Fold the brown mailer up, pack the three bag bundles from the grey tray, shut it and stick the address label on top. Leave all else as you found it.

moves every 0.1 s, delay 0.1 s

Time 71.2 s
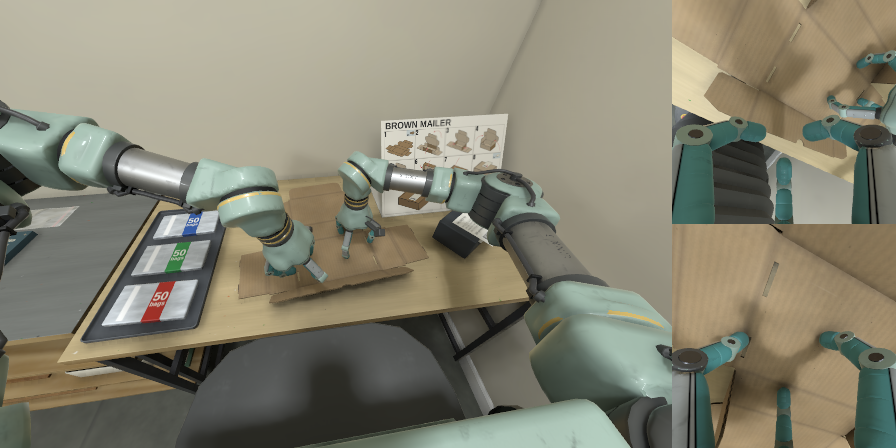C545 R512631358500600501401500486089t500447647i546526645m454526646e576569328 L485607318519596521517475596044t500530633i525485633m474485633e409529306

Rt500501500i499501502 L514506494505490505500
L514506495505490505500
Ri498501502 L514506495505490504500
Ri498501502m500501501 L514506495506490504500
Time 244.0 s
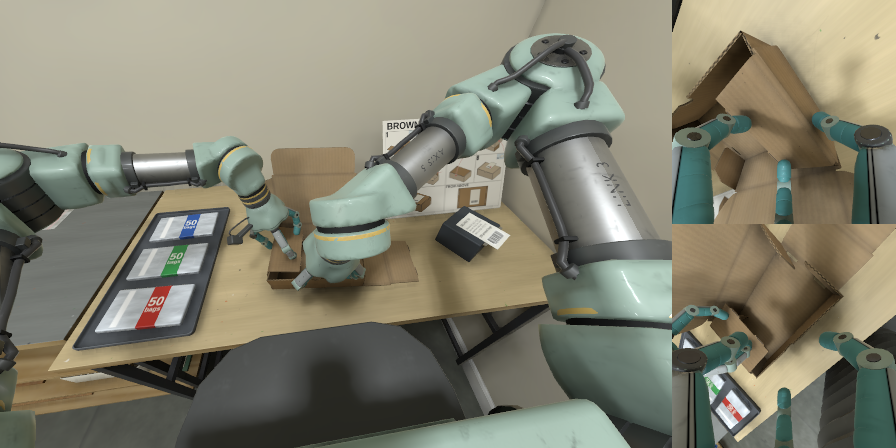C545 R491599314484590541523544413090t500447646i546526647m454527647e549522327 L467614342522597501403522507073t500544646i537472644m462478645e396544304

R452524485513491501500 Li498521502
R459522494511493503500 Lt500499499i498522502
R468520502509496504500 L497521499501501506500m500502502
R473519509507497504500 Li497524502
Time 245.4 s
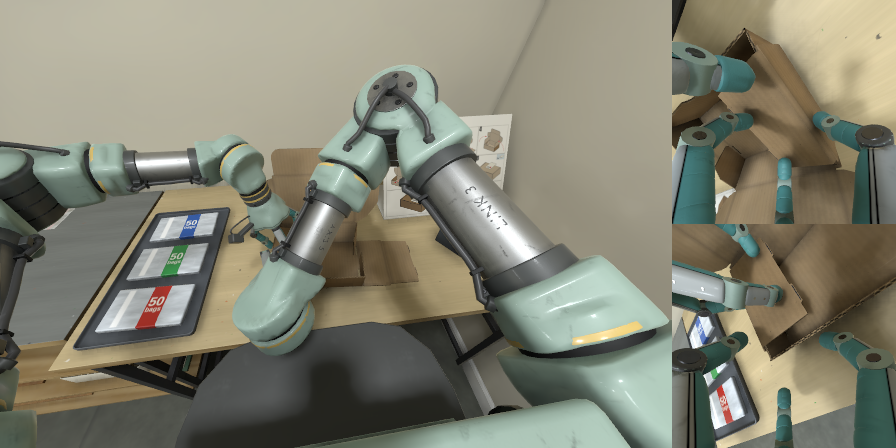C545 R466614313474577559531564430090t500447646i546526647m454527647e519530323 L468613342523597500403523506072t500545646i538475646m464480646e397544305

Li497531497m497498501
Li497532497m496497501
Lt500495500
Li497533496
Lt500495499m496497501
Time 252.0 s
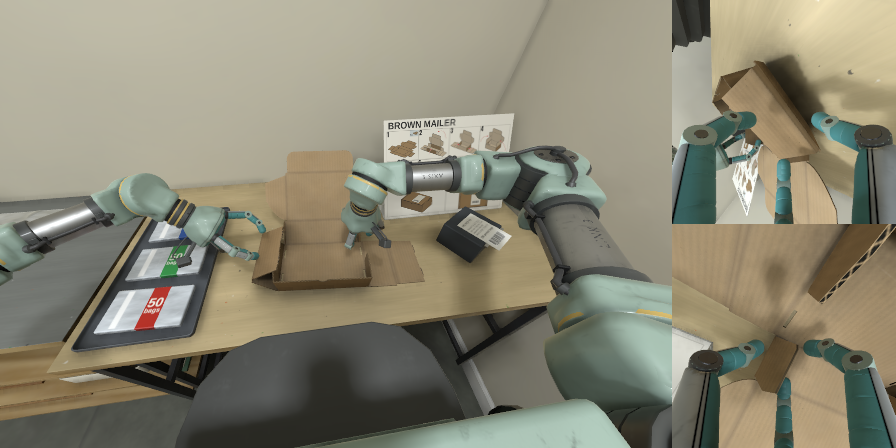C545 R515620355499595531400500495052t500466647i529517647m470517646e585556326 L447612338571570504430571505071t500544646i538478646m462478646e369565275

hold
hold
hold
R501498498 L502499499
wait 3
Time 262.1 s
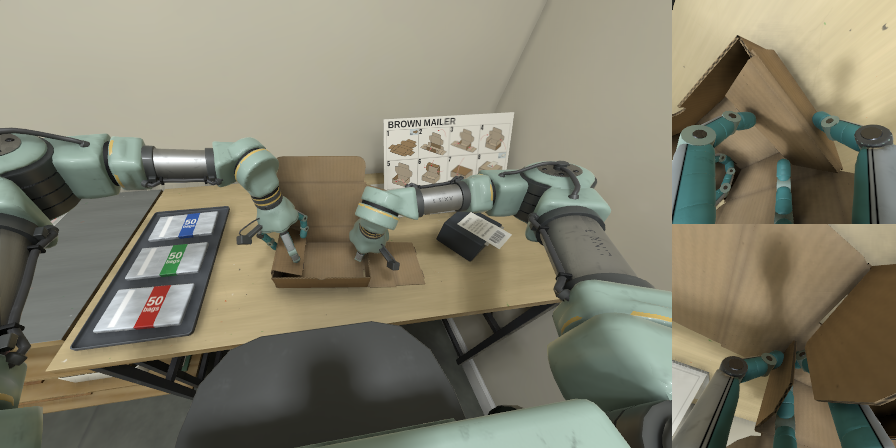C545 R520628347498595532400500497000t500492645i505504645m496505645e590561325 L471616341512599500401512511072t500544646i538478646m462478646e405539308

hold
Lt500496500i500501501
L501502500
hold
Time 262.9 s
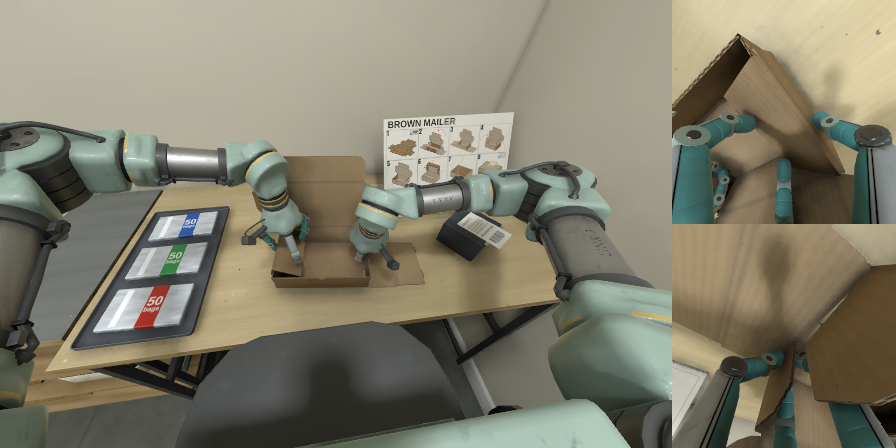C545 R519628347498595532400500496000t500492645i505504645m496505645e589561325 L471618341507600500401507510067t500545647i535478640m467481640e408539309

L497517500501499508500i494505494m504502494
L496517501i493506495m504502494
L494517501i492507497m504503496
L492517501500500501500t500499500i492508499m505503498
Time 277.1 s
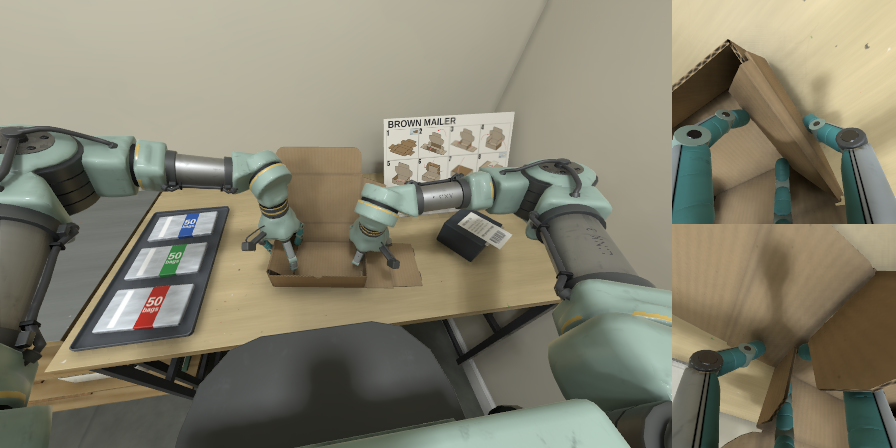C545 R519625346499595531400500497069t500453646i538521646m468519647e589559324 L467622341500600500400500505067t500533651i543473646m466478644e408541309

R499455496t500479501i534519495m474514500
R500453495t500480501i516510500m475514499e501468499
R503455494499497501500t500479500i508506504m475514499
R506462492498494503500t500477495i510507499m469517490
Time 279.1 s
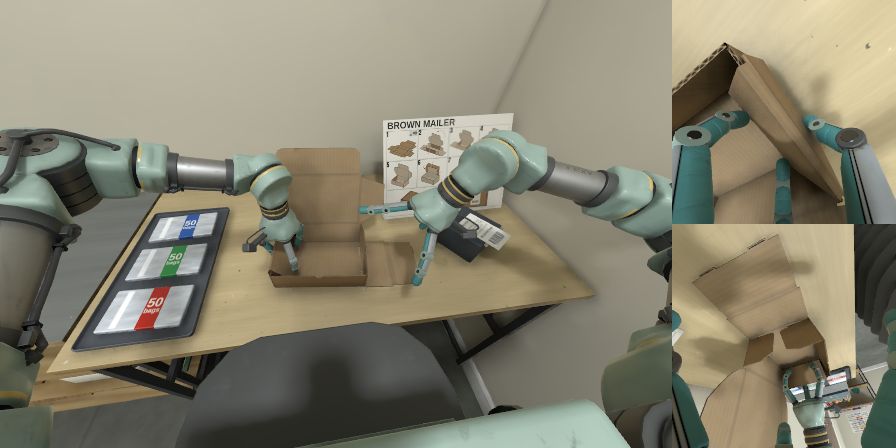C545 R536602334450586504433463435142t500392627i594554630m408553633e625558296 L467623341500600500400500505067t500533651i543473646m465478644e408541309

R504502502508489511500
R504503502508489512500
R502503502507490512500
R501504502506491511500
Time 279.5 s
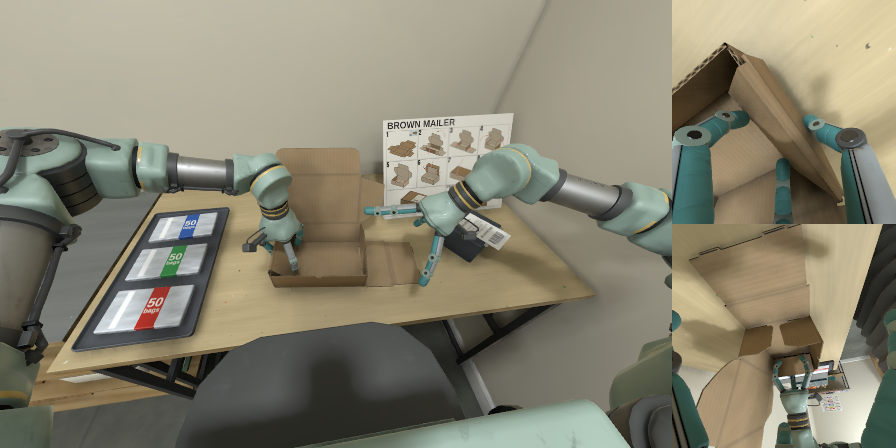C545 R537603335437578504448462424142t500392627i594554630m408553633e629561290 L467623341500600500400500505067t500533651i543473646m465478644e408541309

R499504502506492510500
R498505503506493510500
R495507503506493510500
R491510504505493511500
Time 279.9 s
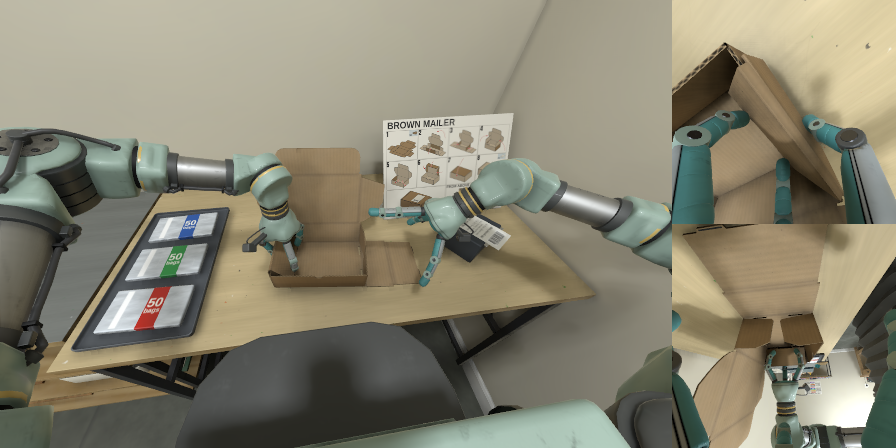C545 R536605336427568502462462416142t500392627i594554630m408553633e631564287 L467623341500600500400500505067t500533651i543473646m465478644e408541309

R486513504504495510500
R482514504502497509500
R479515503501499508500
R479514502500500507500
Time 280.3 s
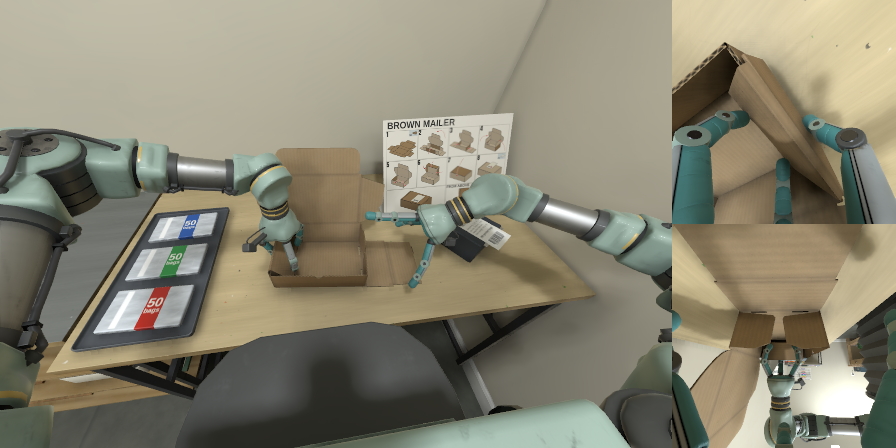C545 R531610338420561501469460414142t500392627i594554630m408553633e629569289 L467623341500600500400500505067t500533651i543473646m465478644e408541309

R481510501e491509511
R484505501
R486501500
R486500500
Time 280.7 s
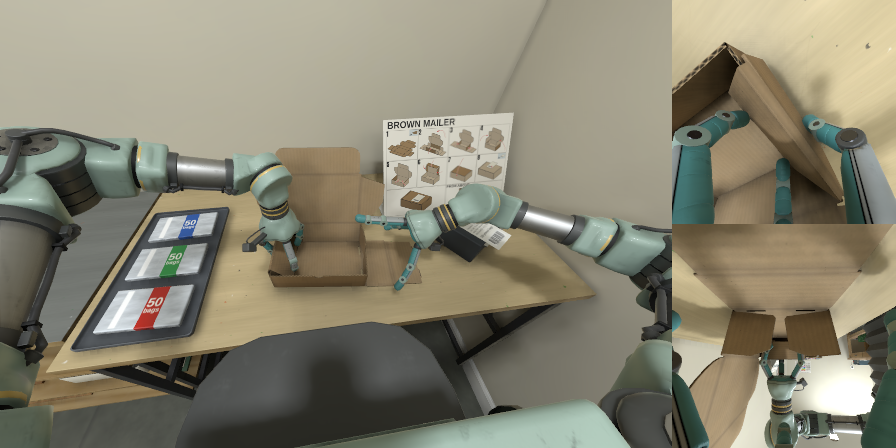C545 R525612339418557501470459414142t500392627i594554630m408553633e626572292 L467623341500600500400500505067t500533651i543473646m465478644e408541309

R487501499
R486501499
R487501499
R487500500
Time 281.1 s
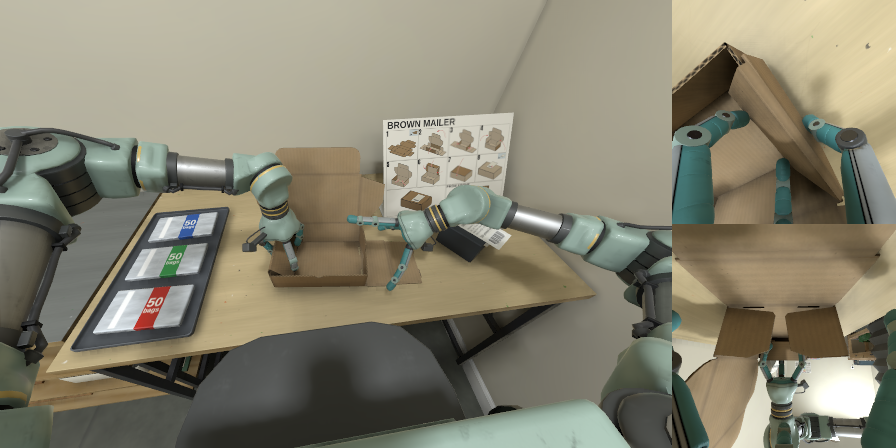C545 R520613339418558501470459414142t500392627i594554630m408553633e624573295 L467623341500600500400500505067t500533651i543473646m465478644e408541309

hold
R495499499
hold
hold
hold
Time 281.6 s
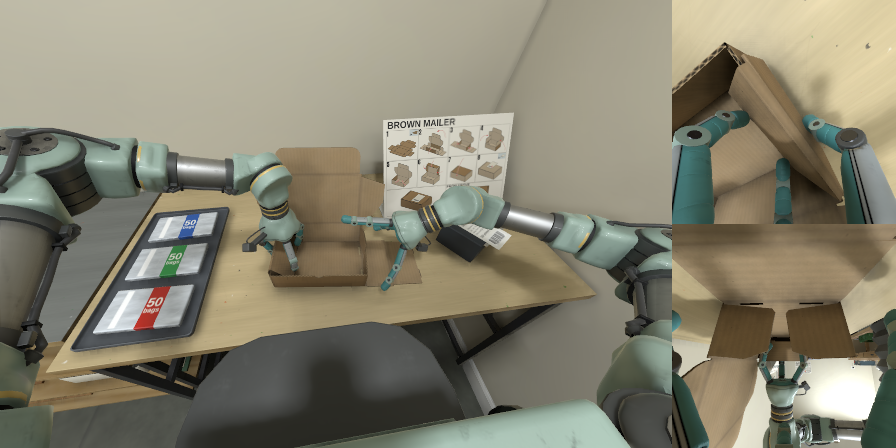C545 R518613339418558501470459414142t500392627i594554630m408553633e623573296 L467623341500600500400500505067t500533651i543473646m465478644e408541309

hold
hold
hold
R498499499
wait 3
R495499500e495498504
R490499501500499500500e492498508
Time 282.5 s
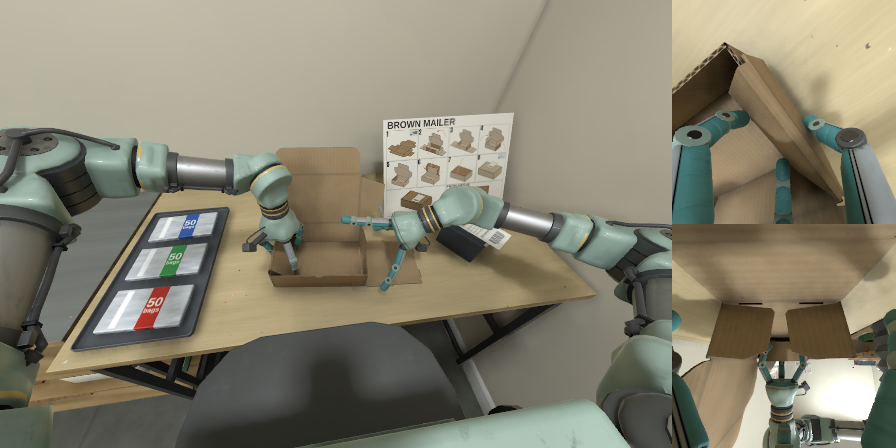C545 R518614339418558501470459414142t500392627i594554630m408553633e622573297 L467623341500600500400500505067t500533651i543473646m465478644e408541309

R484499502
R480501502500498500500
R478499501
R478498500
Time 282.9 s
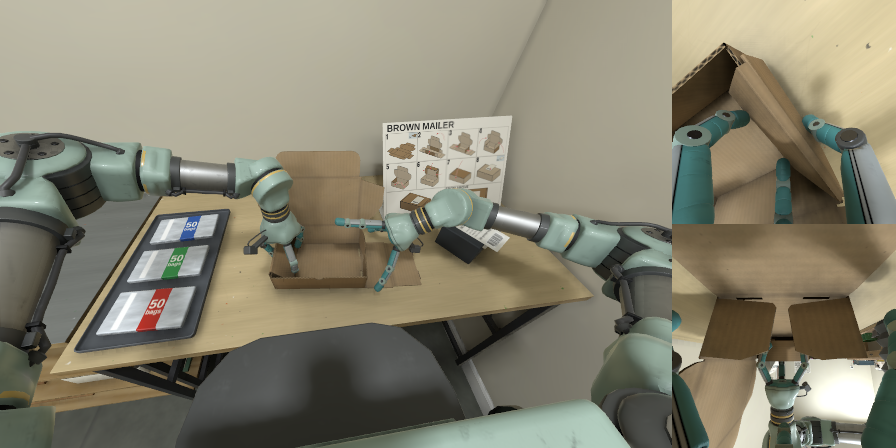C545 R512616340418557499472459413142t500392627i594554630m408553633e618575301 L467625341500600500400500505066t500533651i543473646m465479644e408543309

R479498499
R480499499
R486499499
hold
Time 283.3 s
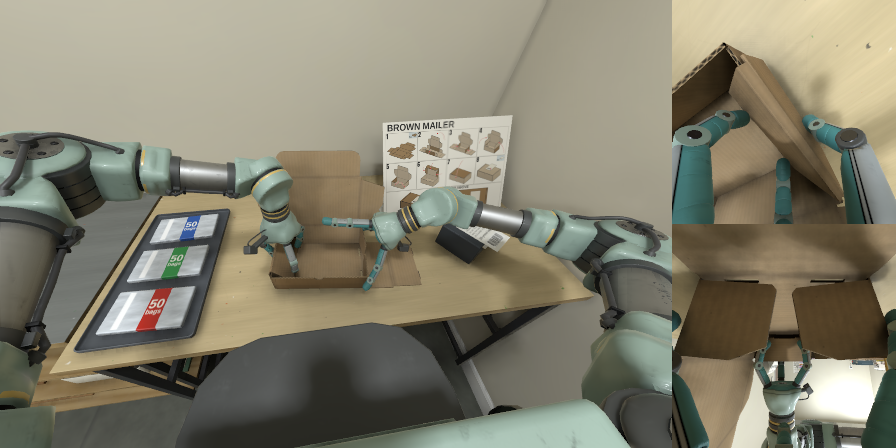C545 R506616340418558499472459413142t500392627i595554629m408553633e614576305 L467625341500600500400500505067t500533651i543474646m465479644e408543309

R496498500i501501499 Li500501500
hold
hold
hold
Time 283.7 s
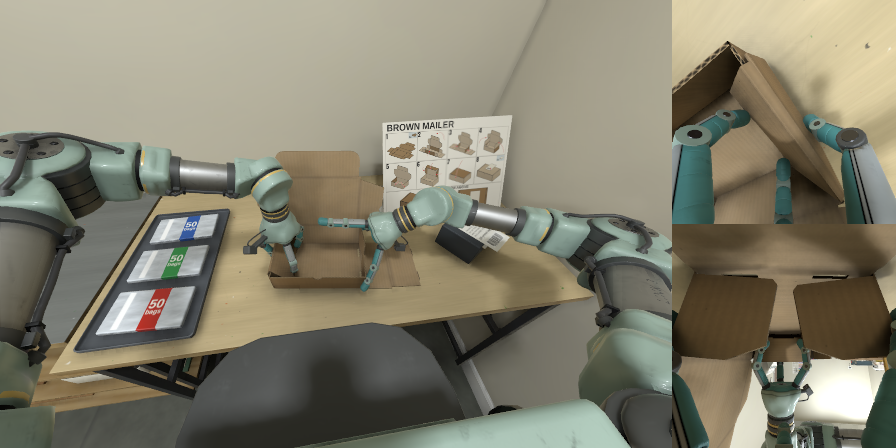C545 R505616340418558498473459413142t500392627i597555628m408553633e614576305 L466625341500600500400500505067t500534651i543474646m465479644e408543309

Ri498501501
Rt500508507m504497501
R499499500t500513511i498500501m508495504
R500499500t500506505
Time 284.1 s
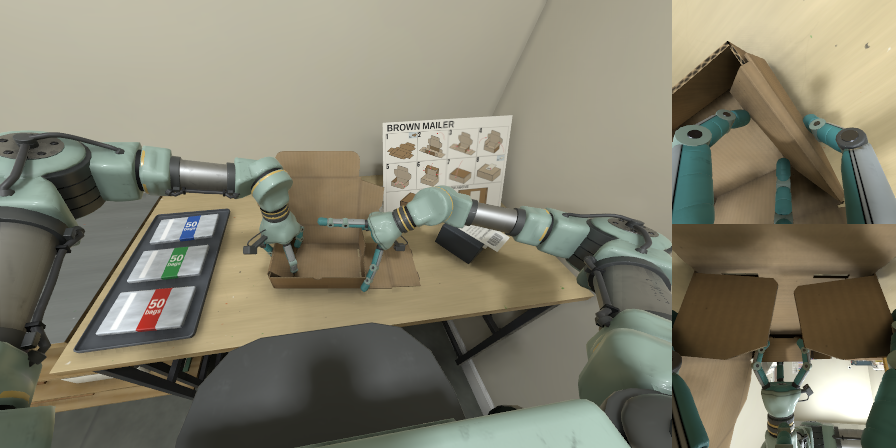C545 R505616340418558499473459413142t500394630i597556627m410552635e614576305 L466625341500600500400500505067t500534651i543474646m465479644e408543309

R501499499t500498498m506497503
R501498498m509495507
R501498499m510494508
R502498499m510494508
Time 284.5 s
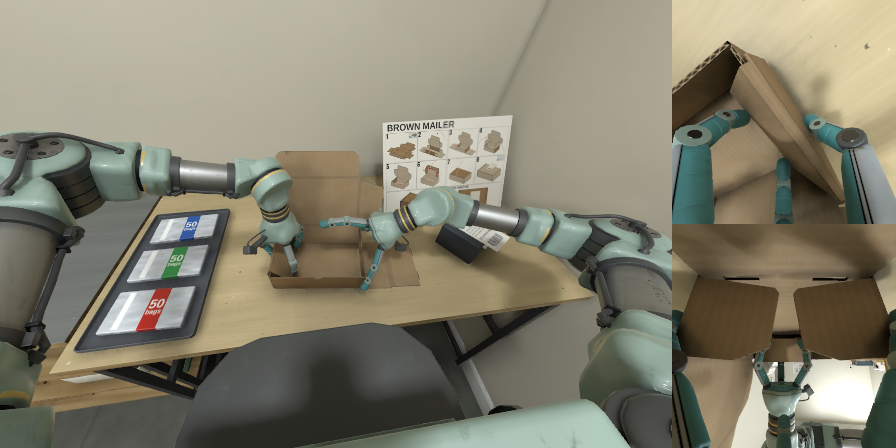C545 R506616340418558499472459413142t500394629i595555629m420546640e614576304 L467625341500600500400500505067t500534651i543474646m465479644e408542309

R502498499t500504503i496498504m504498502
R503498499t500506504i494497505m504498501
R502498499t500508506i492496507m505497501
R502499499
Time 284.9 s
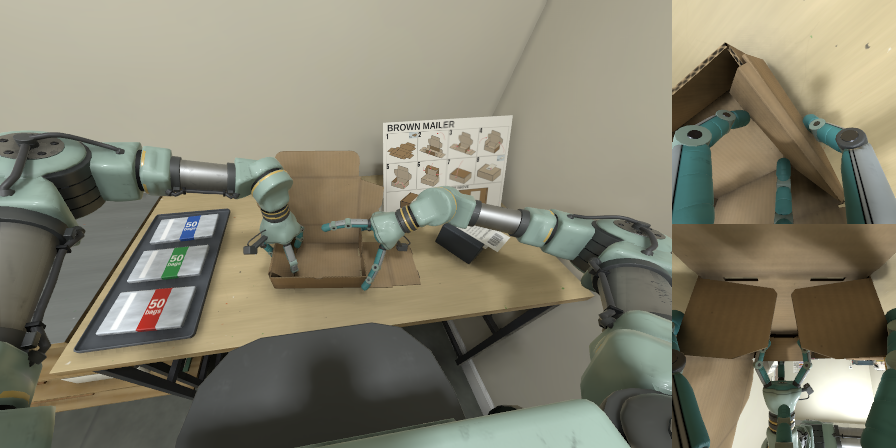C545 R507615340418557499472459413142t500396631i593554631m428542645e615576304 L467625341500600500400500505067t500533651i543474646m465479644e408543309

Rt500507505i491494506m505497502
Rt500507505i490493507m506497503
Rt500508505i489493507m507496503
Rt500509505i488492507m508496503
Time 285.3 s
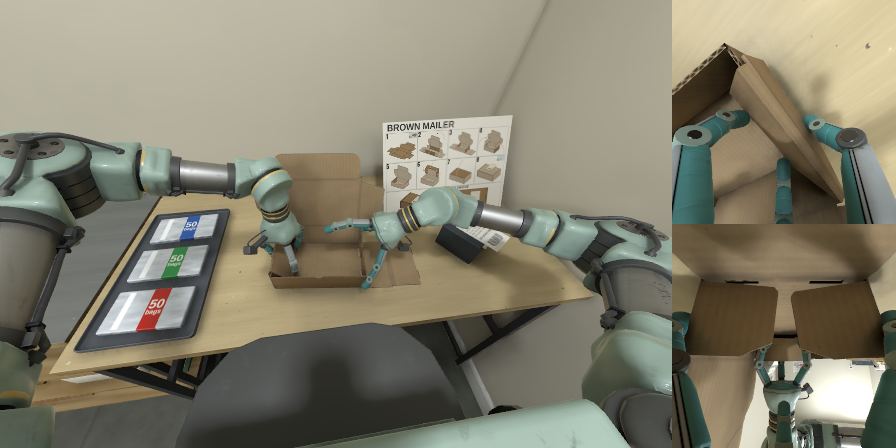C545 R508615340418557499472459413142t500400635i589552633m434539648e616576303 L467625341500600500400500505067t500533651i543473646m465479644e408543309

Rt500509506i488492508m507495503
Rt500509505i487491508m507495502
Rt500510505i486491508m507496502 Li501502500
R497498499t500510505i485490509m507496501
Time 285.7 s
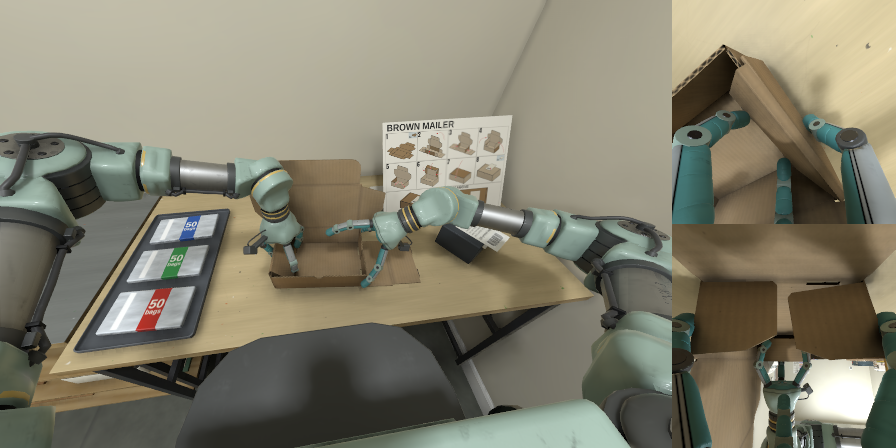C545 R508616340418558500472460413142t500403637i587550634m442533651e616576303 L467625341500600500400500505066t500533651i542473646m465480644e408543309

Rt500511505i484489509m506497501
Rt500511506i483488510m506497501
Rt500512506i482487511m506497501
Ri481486511m506497501
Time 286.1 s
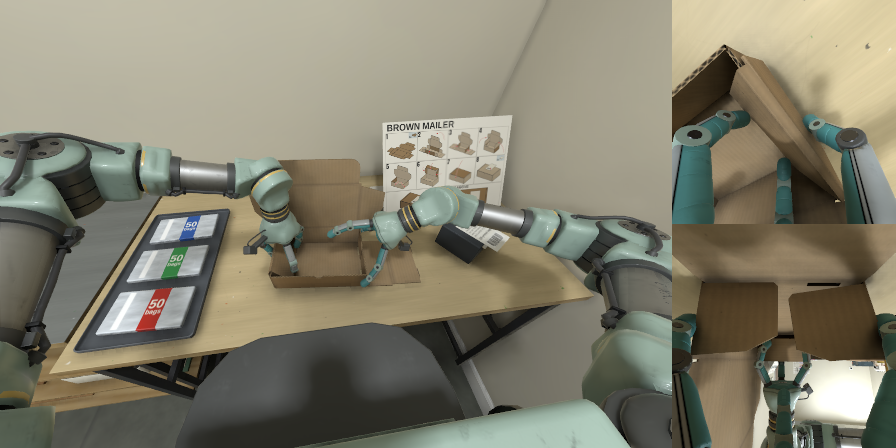C545 R508615340418558500472460413142t500404637i585551635m449529652e616575303 L466625341500600500400500505066t500533651i542474646m465480644e408543309

Rt500514506i480485511m506497500 L501500498
Rt500518508i477484511m510494499 L503499498
Rt500519508i476483511m510494498 L505499498
Rt500520509i474481512m509494499 L506499499
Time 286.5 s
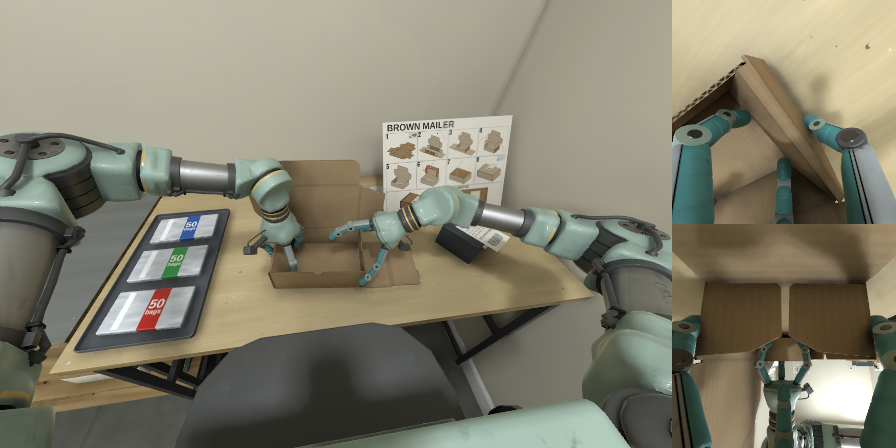C545 R508615340418558500472460413138t500408640i580549638m460523651e616575303 L467625341499600500400499505067t500535651i543475646m465480644e409543309

Rt500521508i473479512m507496499 L506498499
Rt500519508i476479511m502499500 L506496499
Rt499513506i484483509m491505500 L505494498
Rt499509505i489486508m483510500 L505492498
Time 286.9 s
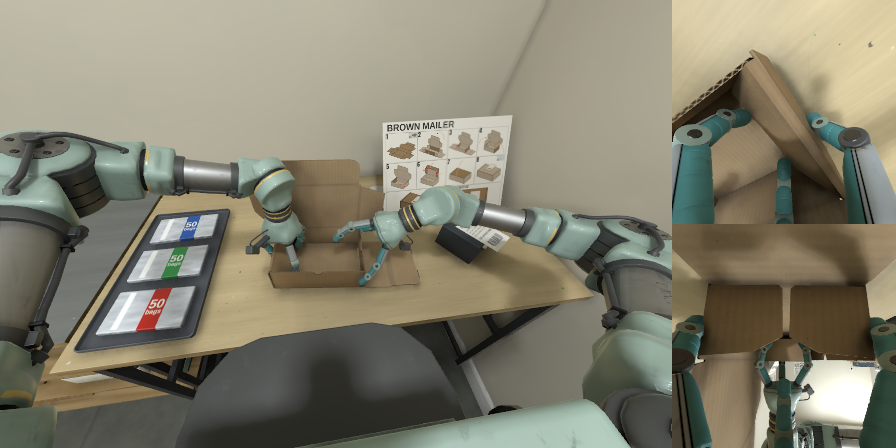C545 R508615340419558500471460413135t500408641i579550639m465520651e616575303 L468625341499600500400499505070t500539652i543475646m465480644e410542310

Rt499507503i493488506m481511499 L504491498
Rt499507503i494491505m484509498 L504492499
Rt499507503i493493505m489506498
Rt499508504i491493506m496503499
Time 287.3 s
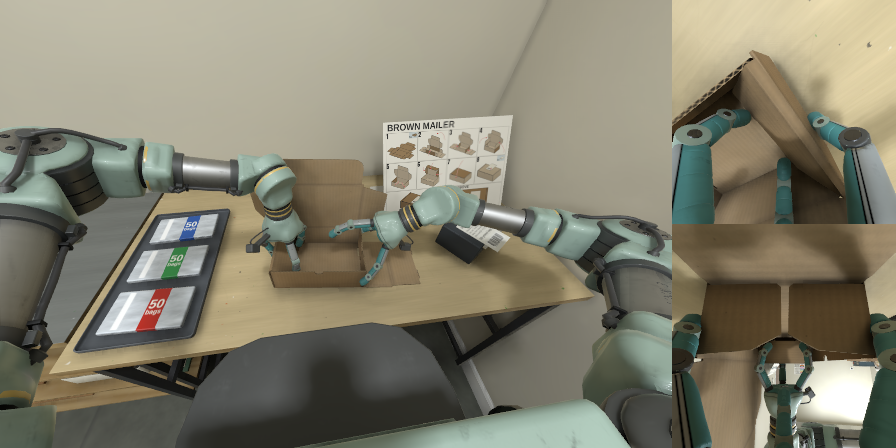C545 R508615340419558500471459413142t500405639i583547638m443533650e616575303 L468623341499600500400499505070t500539652i543475646m465480644e410541309

Rt499510505i488492507m502499500
Rt499513506i485490508m507496501
Rt499515507i481488510m511494502
Rt499522509i471481512m521488501
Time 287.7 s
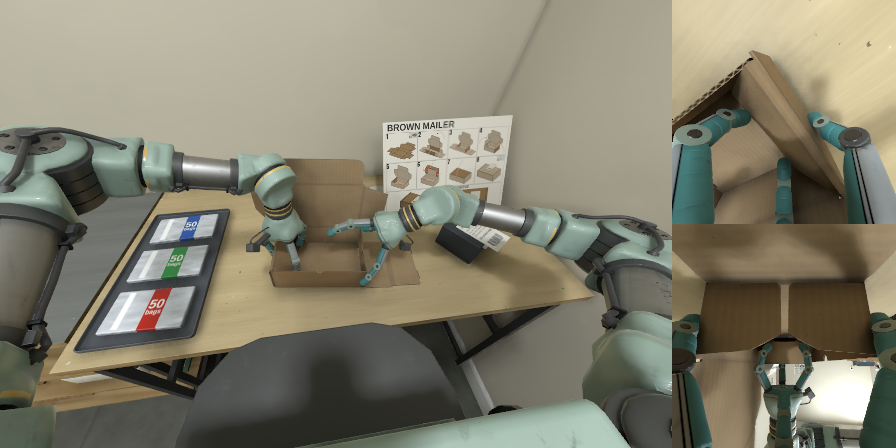C546 R508615340419558500471459413142t500407640i583547638m448530650e616575303 L468623341499600500400499505070t500539652i543475646m465480644e410541309

Rt499527509i464476512m526485498 L501499500
Rt499527509i465475512 L499501501500499499500
Rt499526509i467473512m510494497 L497503502
Rt499518507i480476511m491505500 L496505502
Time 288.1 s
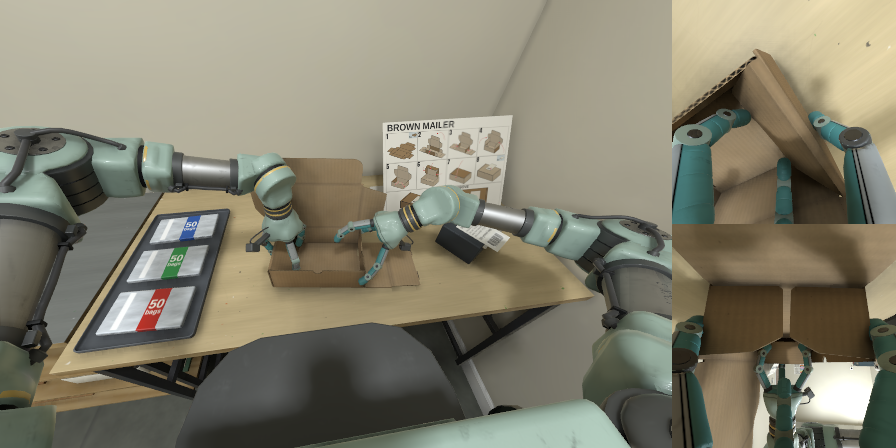C545 R508615340419558500471459413128t500410641i577552639m471517649e616575303 L468624341500600500400500504071t500540652i543475646m465480644e409542309

Rt499512505i488478509m481511501 L495506501
Rt499510505i493482508m478513501 L494506501501500500500
Rt499510505i493486507m481511500 L494507501m500501500
Rt499510505i493490506m486508499 L493506501501502499500m500502500
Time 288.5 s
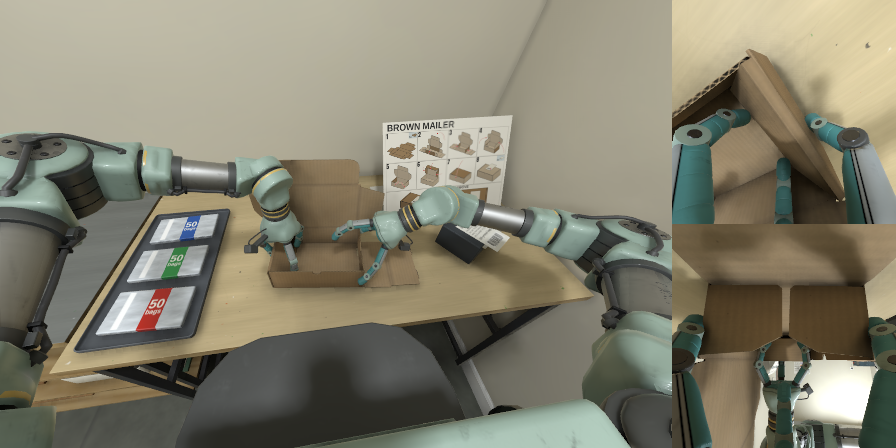C545 R508615340418558500471460413142t500406640i582548639m454527650e616575304 L466626342500600500400500504067t500534651i543475646m466479644e408543309

Rt499510505i493493505m490505498 L494505501500503499500t500495499m499503500
Rt499509504i494494504m493504498
Ri494493505m496502499 Lt500497500
Rt499509505i493492505m499500500 Lt500495500
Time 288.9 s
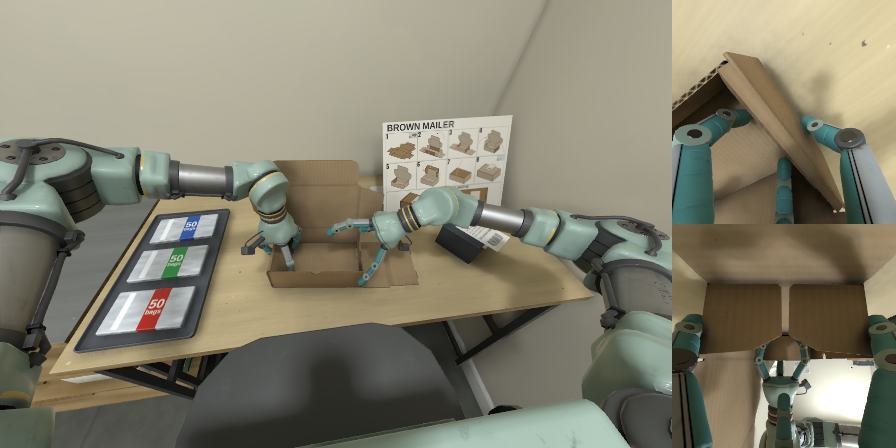C545 R507615340418558500472459413142t500407640i582549639m441534648e616576303 L464628342500600500400500506064t500531651i543475646m466481644e407544309

Rt499511506i491490506m503498501 L499499499t500494500m499501500
Rt499515507i486487508m509495502 L499499499500500500500
Rt499520508i480483510m517490502 Lt500480495i490506501m507503503
Rt499522508i477480510m519489500 Lt500480494i494503503
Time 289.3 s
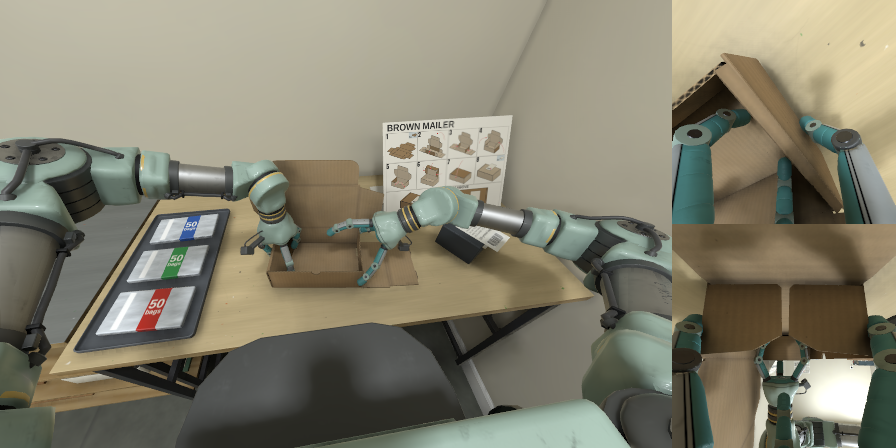C545 R508615340418557500472459413142t500407641i581549639m448530650e615576303 L464628342500600500400500507061t500528651i542476646m466481645e407544309

Rt499521508m514492500 Li486508498m506503502
Rt499519507i479480510m505497500 Li486509497
Rt499514506i485483509m494504501 Li488508497m501502501
Rt499511505i490485508m488507500 Li498504501m503501501
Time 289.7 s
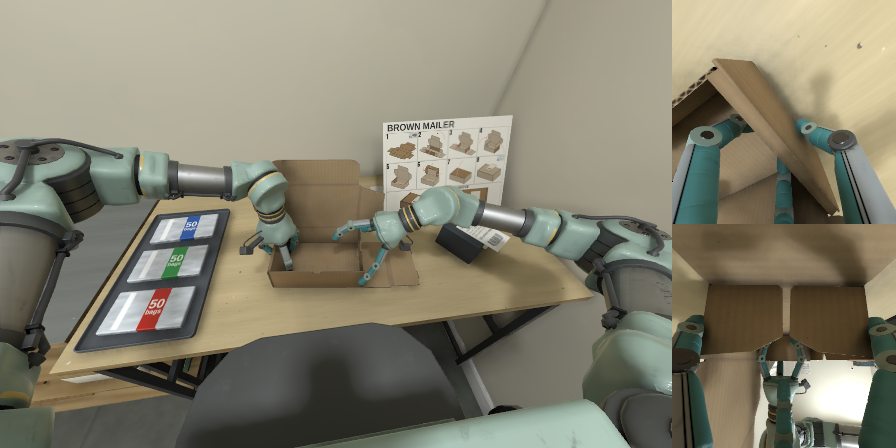C545 R508615340419558500471460413141t500407641i580550639m458524650e616575303 L463628342500600500400500506043t500523650i528483645m471484648e407544308

Rt499510504i492487506m486508499 Li505500502
Rt499509504i493490505m488507498 Li508499502
Rt499509504i493492505m490506498
Rt499508504i493494505m492505498
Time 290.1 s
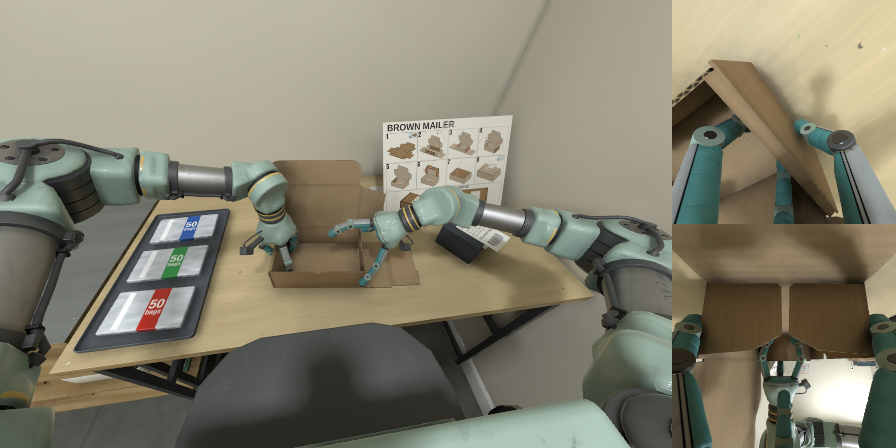C546 R508615340419558500471459413142t500406640i583548638m445532649e616575303 L464628342500600500400500506044t500521650i533481647m474484648e407544308

hold
Rt499509505i491493506m499501500
Rt499511506i489491507m503498501
Rt499515507i483488509m511494502
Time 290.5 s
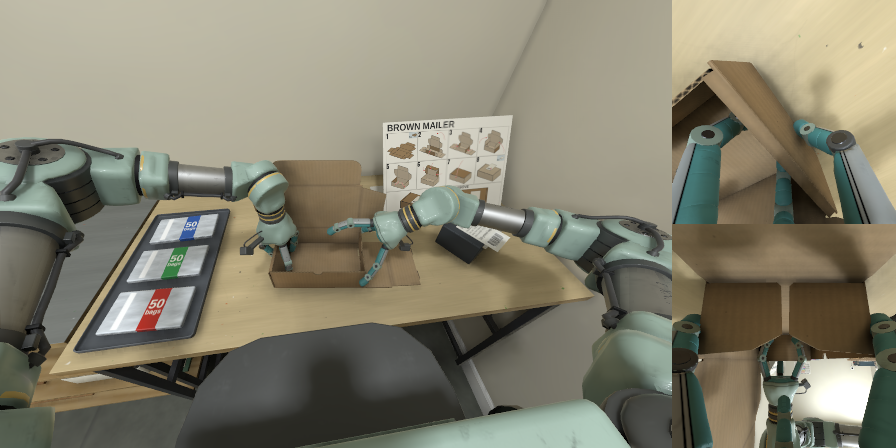C545 R508615340419558500471459413142t500406640i583548638m441534648e616575303 L464628342500600500400500506045t500521650i534481648m474484648e407544308

Rt499521508i475483511m520488501 L502498499500501498500
Rt499527509i468478513m525485500 L501497499500501495500
Rt499526509 L500497499500501491500
Rt499520507i474477511m506497500 L499496499501501489500
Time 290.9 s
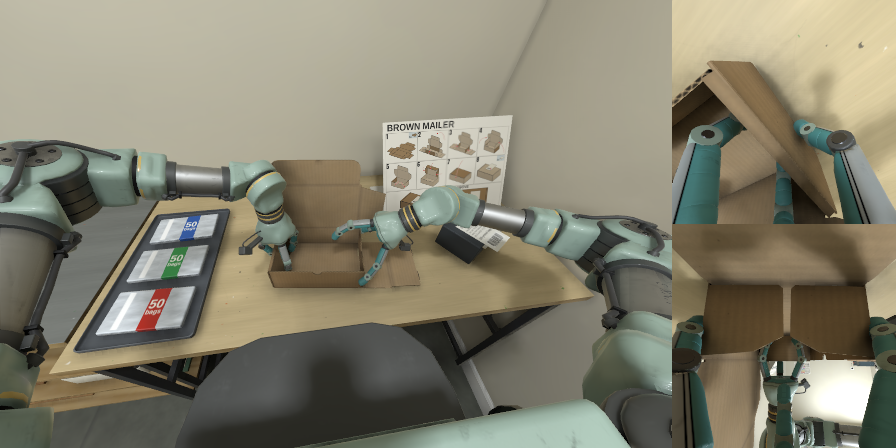C545 R508615340419558500471459413134t500411642i579551639m465520649e616575303 L463628342504600500400504506045t500521650i535481648m474484648e404545307

Rt499514506i482479510m492505501 L499497499501500490500
Rt499510505i488481509m484509501 L499497498
Rt499509504i492484507m483510500 L501498498i500501500
Rt499509504i493488506m485508499 L502498498500501499500
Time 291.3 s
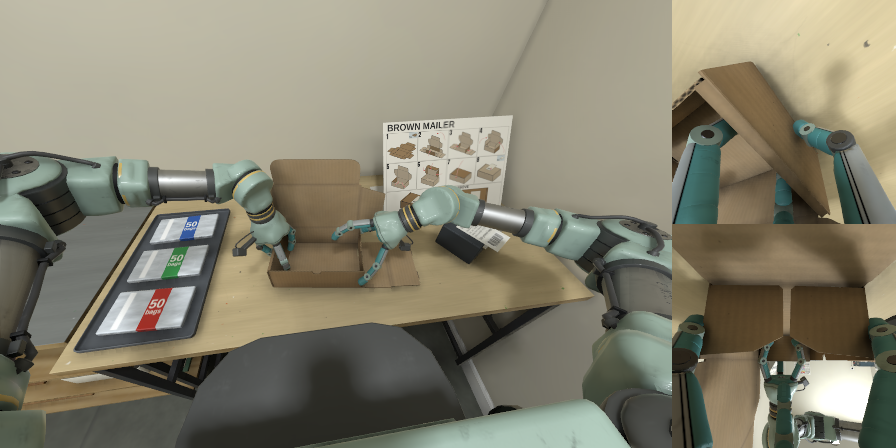C545 R508615340419558500471459413142t500407641i581549639m453527650e616575303 L463627342512599500401512506045t500520650i535481648m474484648e400548305

Rt499509504i493491505m489507498
Rt499509504i494493505m492505498
L502497499
Rt499509505i491492506m499501500
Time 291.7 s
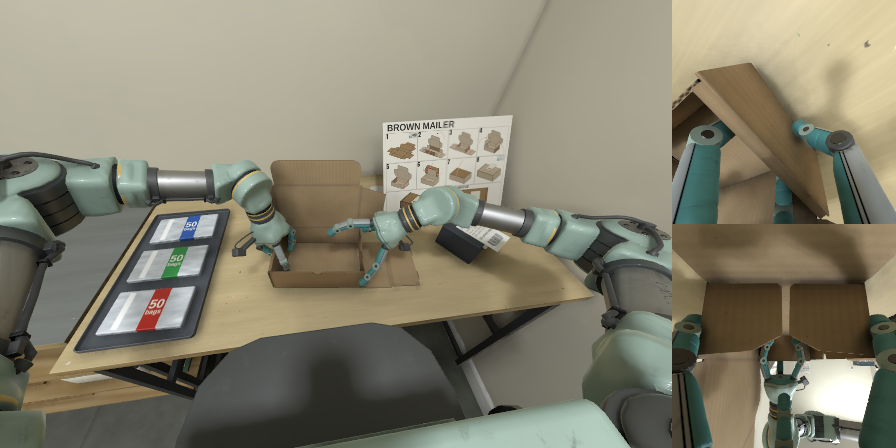C545 R508615340418558500471459413142t500407640i583549638m442534648e616575303 L463628342512599500401512507044t500519649i535481648m474484648e399548305

Rt499509505i490491507 Lt500479491i490505500m508506500
Rt499512506i486489508m505497501 Li491504501m514509495
Rt499517507i480485510m513492501 Lm514509495
Rt499523509i471480513m522487501 Li495503500m513510494
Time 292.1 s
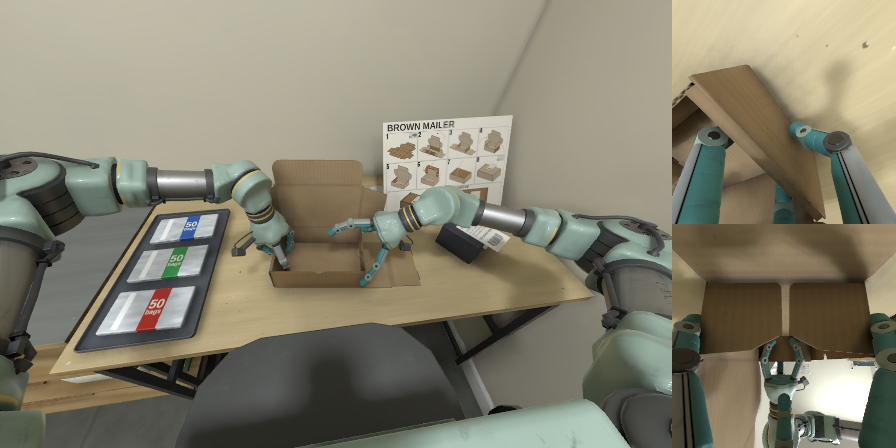C545 R508615340419558500471459413142t500407641i583548638m446531649e616575303 L462628342511599500401511506028t500515648i528484649m483489646e399548305

Rt499525509i469479512m521488500 Lm512510493
Rt499522508i472479512m512493500 Lm511511492
Rt499517507i479480511m498501501 Lm511511492
Rt499512505i485482509m488507500 Lm510511491
